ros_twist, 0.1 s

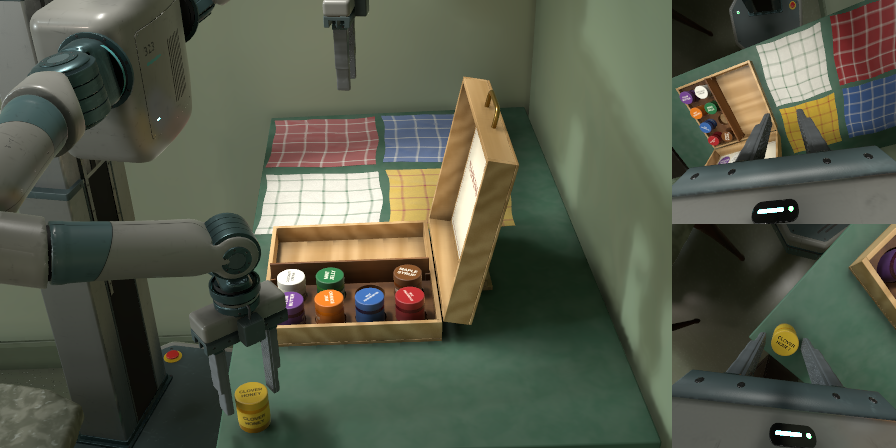R 429 -510 860, 0 0 -100, 67 75 0, 66. L 449 89 1108, 0 -1 -100, -5 100 -1, 47. Base. Camera 829 -1424 1751, -23 82 -52, 97 23 -5

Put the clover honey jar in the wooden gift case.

right_twist: {linear: {x: -0.001, y: -0.004, z: -0.009}, angular: {x: 0.00, y: 0.00, z: 0.00}}
right_gripper: {position: 0.066}
left_twist: {linear: {x: 0.000, y: 0.000, z: 0.000}, angular: {x: 0.00, y: 0.00, z: 0.00}}
left_gripper: {position: 0.047}
cmd_vel: {linear: {x: 0.000, y: 0.000}, angular: {z: 0.00}}
